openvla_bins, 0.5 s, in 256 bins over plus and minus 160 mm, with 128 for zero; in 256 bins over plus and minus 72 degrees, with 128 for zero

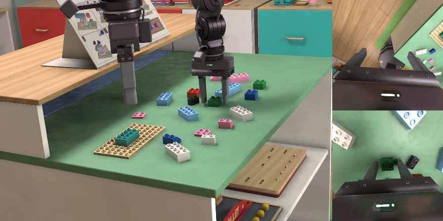R 138 -33 1573, 8 94 33, -92 -6 38, 51. L -63 -41 957, 8 94 33, -8 -33 94, 110. Base. Camera 519, -8 -94 -33

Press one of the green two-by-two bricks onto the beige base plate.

128 129 128 128 128 128 27 128 128 128 128 128 128 255 128 128 128
